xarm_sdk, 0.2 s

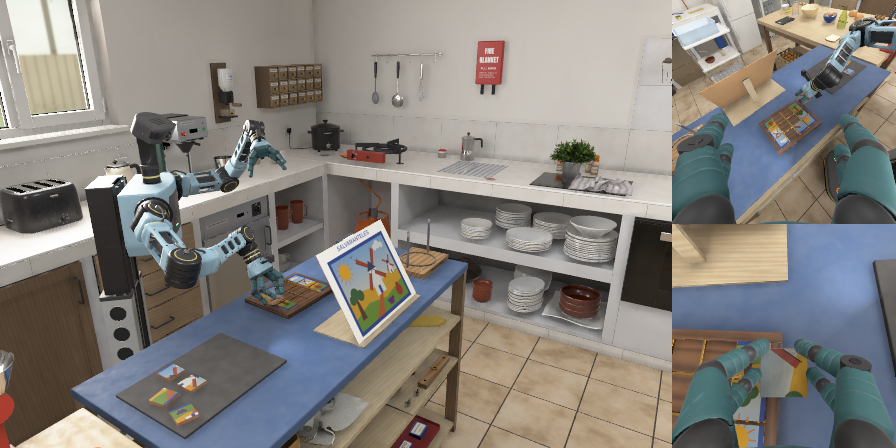R 444 -297 85, 42 -36 -84, -70 -71 -5, 24, tips 19 -22 129, 19 18 128, -19 33 131, -19 -33 131. L 464 85 436, 15 -80 -57, -99 -9 -13, 112, tips 19 66 131, 19 -66 131, -19 -66 131, -19 66 131. Base. Camera 389 -1820 848, 17 93 -32, 98 -18 -2
right.set_servo_cartesian([443.7, -297.2, 84.5, -176.6, -33.1, -46.7])
right.set_gripper_position(184)
right.move_thumb(18.6, -22.2, 129.1)
right.move_index(18.6, 18.2, 128.4)
right.move_middle(-18.6, 32.8, 131.0)
right.move_ring(-18.6, -33.5, 131.0)
left.set_servo_cartesian([464.4, 84.5, 436.3, -166.9, -53.8, -95.4])
left.set_gripper_position(850)
left.move_thumb(18.6, 66.1, 131.0)
left.move_index(18.6, -66.2, 131.0)
left.move_middle(-18.6, -66.2, 131.0)
left.move_ring(-18.6, 66.2, 131.0)
base.move(0.0, 0.0, 0.0)

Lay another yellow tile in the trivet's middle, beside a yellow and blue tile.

right.set_servo_cartesian([455.1, -277.0, 83.9, -176.1, -33.5, -34.0])
right.set_gripper_position(182)
right.move_index(18.6, 17.4, 128.4)
right.move_middle(-18.6, 19.4, 128.5)
right.move_ring(-18.6, -19.6, 128.5)
left.set_servo_cartesian([464.3, 84.5, 436.3, -166.7, -53.9, -95.5])
base.move(0.1, -0.1, 0.0)
